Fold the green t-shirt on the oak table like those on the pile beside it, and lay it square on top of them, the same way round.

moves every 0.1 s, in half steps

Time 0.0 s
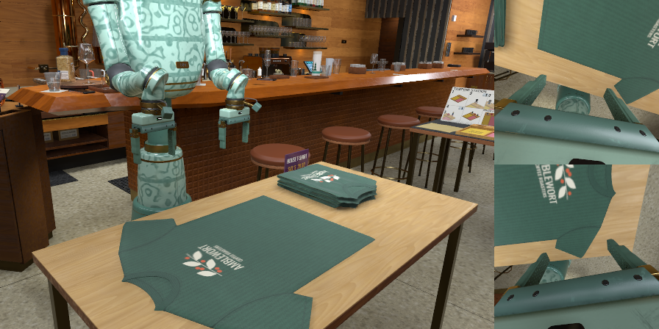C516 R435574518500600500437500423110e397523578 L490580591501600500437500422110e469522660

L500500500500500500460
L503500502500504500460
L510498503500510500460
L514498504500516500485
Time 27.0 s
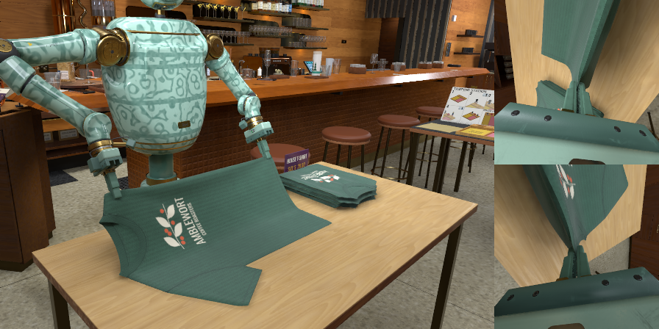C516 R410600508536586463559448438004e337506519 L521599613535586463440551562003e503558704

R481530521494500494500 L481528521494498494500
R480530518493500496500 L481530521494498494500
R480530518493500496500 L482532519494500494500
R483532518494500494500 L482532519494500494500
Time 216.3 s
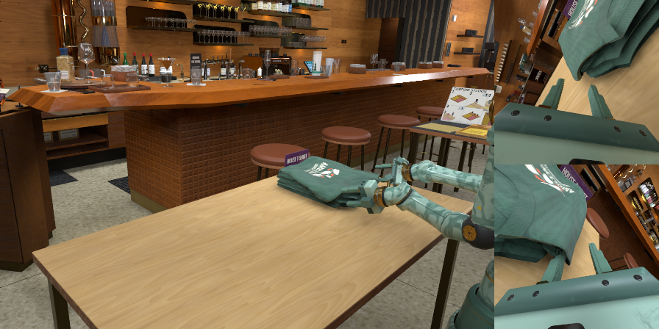C516 R640624650434529569519418553046e728601563 L590623582434529569544590504046e651603477

R496480502506498492500
R493478502508498491500
R490476502509496492500
R490472502510496490500
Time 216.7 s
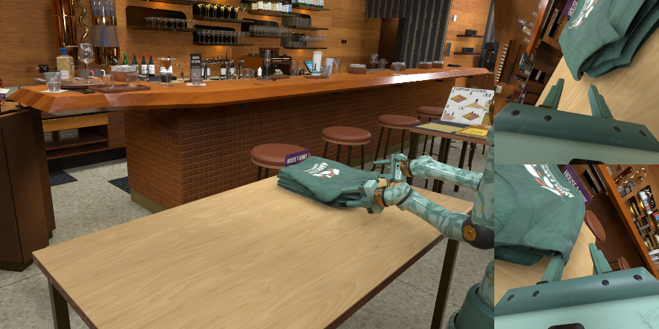C516 R638619651434529569512413548046e727601564 L590623582434529569544590504046e651603477

R492470504513496490500
R490472502513494490500
R490478502512494492500
R488484506511496493500
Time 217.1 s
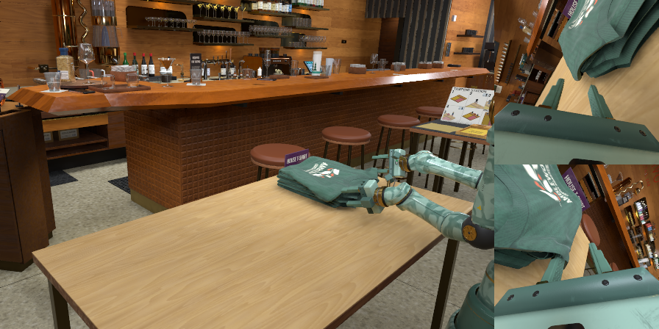C516 R636614652433528569504409541046e727601566 L590623582434529569544590504046e651603477

R488490508509498495500
R488492508505498497500
R489496507504498498500
R493498505
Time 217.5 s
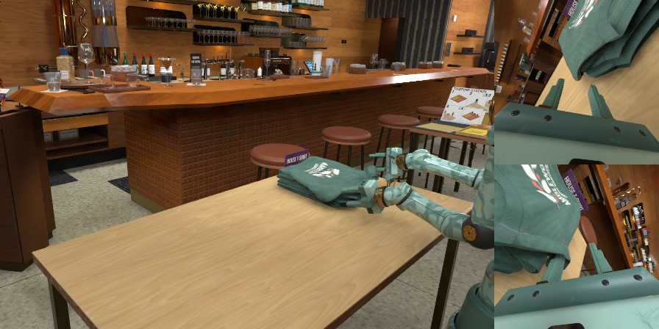C516 R634613654433526569502407537046e726600569 L590623582434529569544590504046e651603477

hold
hold
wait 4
R498502499498500499493
R498506499496502499500
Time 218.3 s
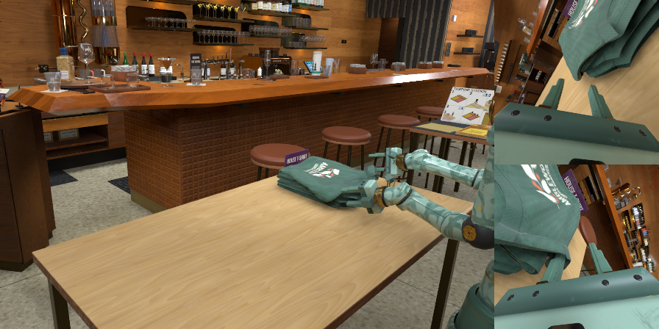C516 R633613654433527569501407537042e725600569 L590623582434529569544590504046e651603477

R497506497494502501493
R497508497494502501500
R500508497493502499493
R500508497493502499500
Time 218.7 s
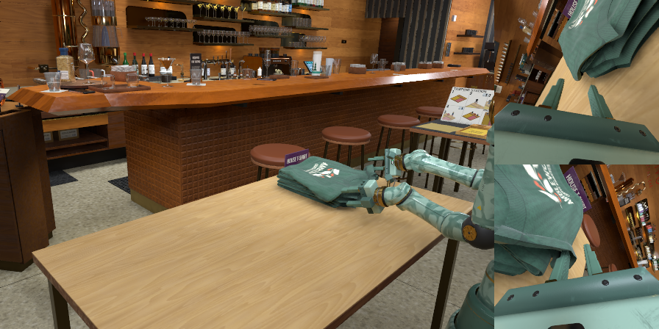C516 R633615653434530569502409541028e724600568 L590623582434529569544590504046e651603477

R497506497493500499493
R497508497493500499500
R497508497494502501493
R497506497494502501500
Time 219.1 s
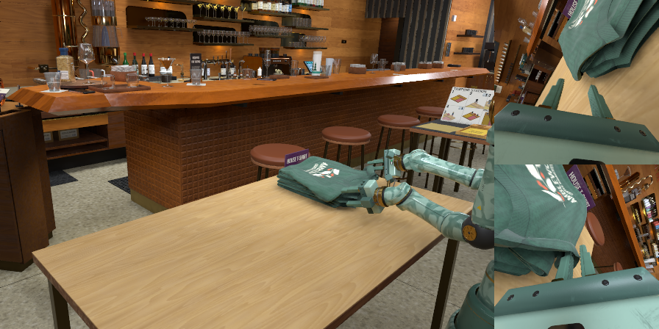C516 R632617653435533568502411546014e723600568 L590623582434529569544590504046e651603477

R498502499497500500495
hold
R503500500500500500497
hold
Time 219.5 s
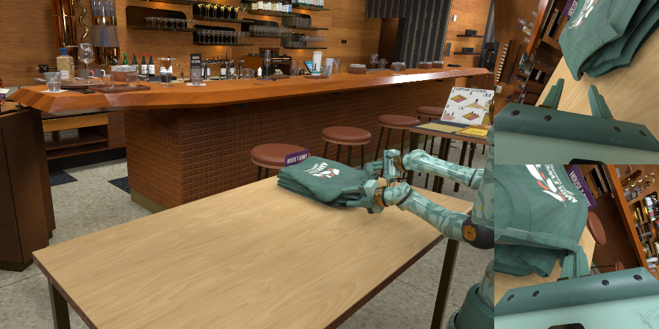C516 R632617653435534568502412547003e722599568 L590623582434529569544590504046e651603477

R500498500500500500497
R500498500
hold
hold
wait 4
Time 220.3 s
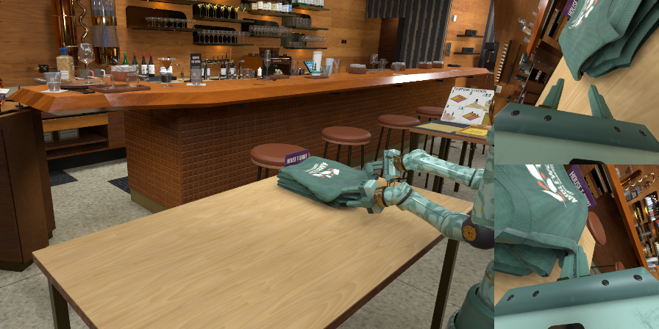C516 R632617652435534568502412547002e722599568 L590623582434529569544590504046e651603477

Re508500509
Re526500531
Re536498550
Re540494558
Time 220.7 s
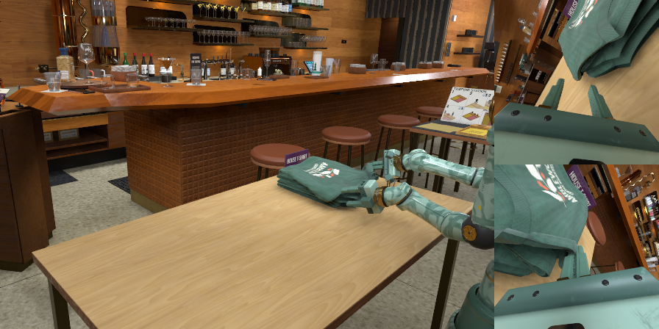C516 R632617652435534568502412547002e727599574 L590623582434529569544590504046e651603477

R503502500e539490563
Re537484566
R500500500500500500500e531478569
Re527472568
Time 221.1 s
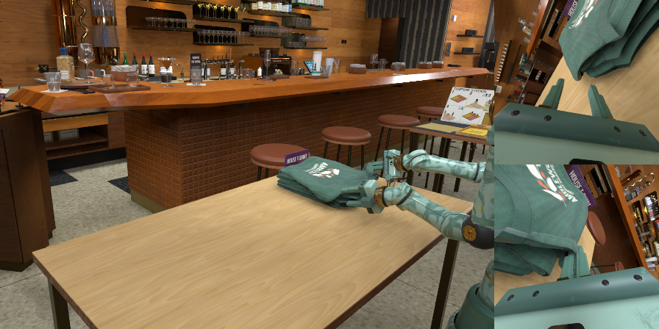C516 R632617652435534568502412547002e734596587 L590623582434529569544590504046e651603477

R502500501e524468569
Re518466566
R502492501492502504500
R498482499485506509500e499490514
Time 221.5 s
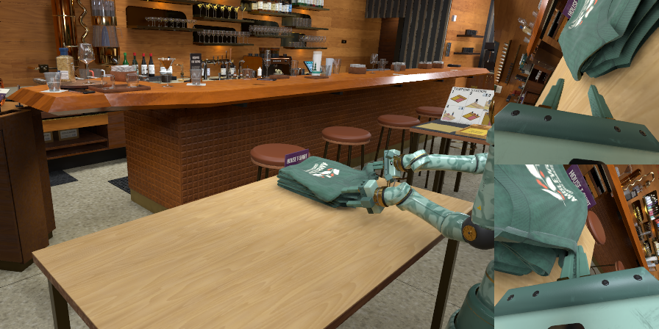C516 R632616653435534568504412548002e738590599 L590623583434529569544590504046e651603477

R494476498481510513500e493498499
R494474498480510515500
R491472498479510516500
R491472498479512516500
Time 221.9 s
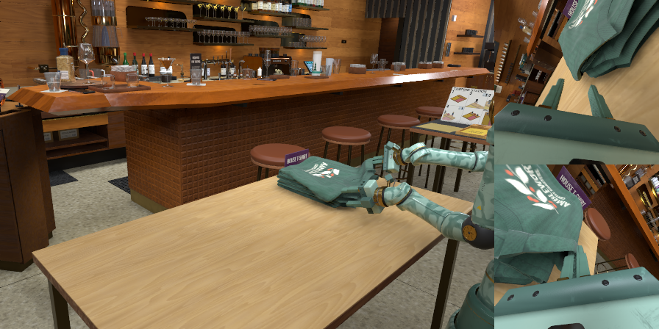C516 R631611652436538567516421560002e736590599 L590623582434529569544590504046e651603477

R491472498478512518500
R490470497478512518500
R488470498476512519500
R488470498476514519500
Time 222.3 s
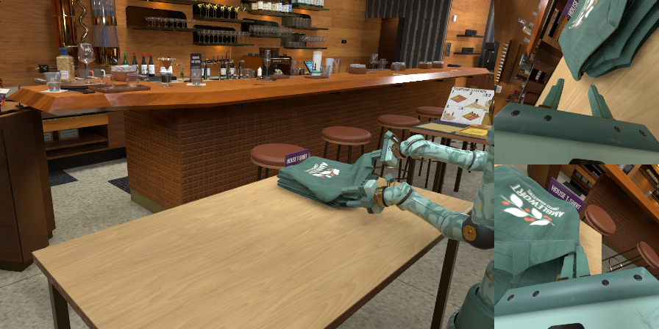C516 R629605652437540566531435569002e732591596 L590623582434529569544590504046e651603477

R487470500476514519500
R486470499478512518500
R484470497479512516500
R483470496480512515500
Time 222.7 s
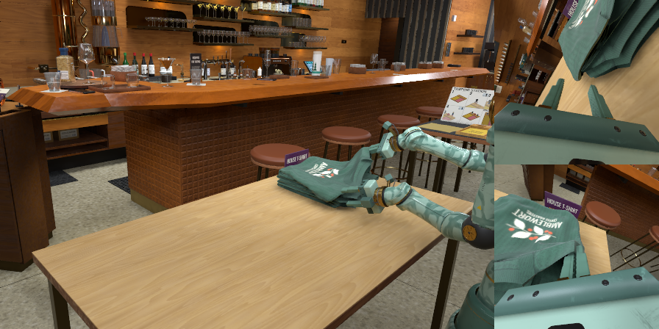C516 R626599652438543565546453575002e726592593 L590623582434529569544590504046e651603477

R481472498481512513500
R481472498483512515500
R481472498483512515500
R480474496484512513500
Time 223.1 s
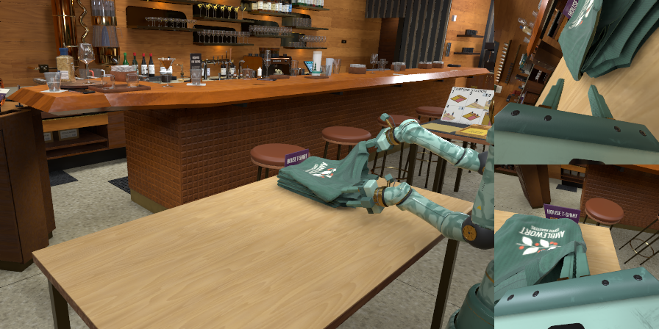C516 R622593652439545565557468576002e718591590 L590623582434529569544590504046e651603477

R478476495483510512500
R478476498483510512500
R478476498484510513500
R478478498486510511500
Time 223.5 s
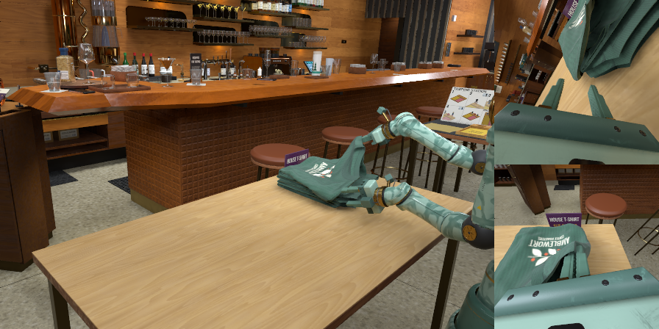C516 R617589651439548563565483574002e710589588 L590623582434529569544590504046e651603477

R480480496486510511500e470486496
R480482496487510510500
R480482496488508511500
R481484498490508510500
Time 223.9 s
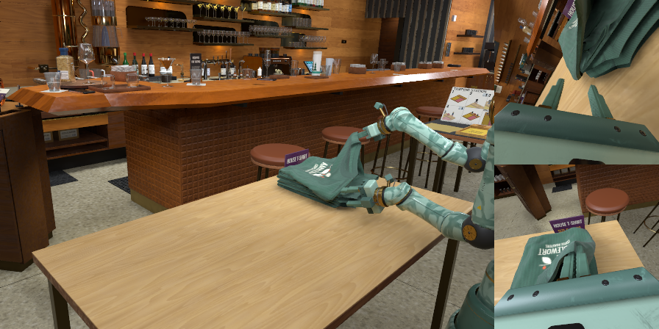C516 R613585651440549563570494571002e704586586 L590623582434529569544590504046e651603477

R488490498492504506500
hold
R501498498500500500500
hold
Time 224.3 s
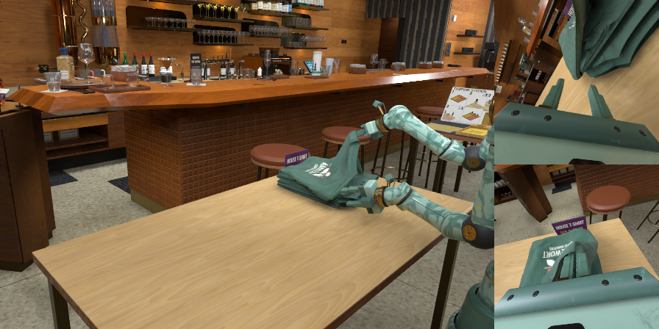C516 R611584650440550562572500570002e702585586 L590623582434529569544590504046e651603477

hold
hold
R500500500
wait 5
R502492501
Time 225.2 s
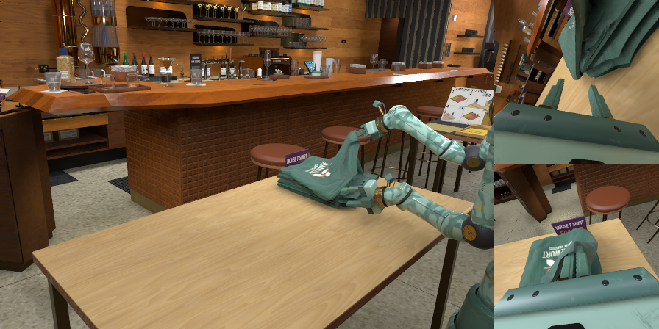C516 R611584650440550562572499570002e702585586 L590623582434529569544590504046e651603477

R502486501498500499500
R500478503497500497500
R501474506497500497500
R501470506497500497500
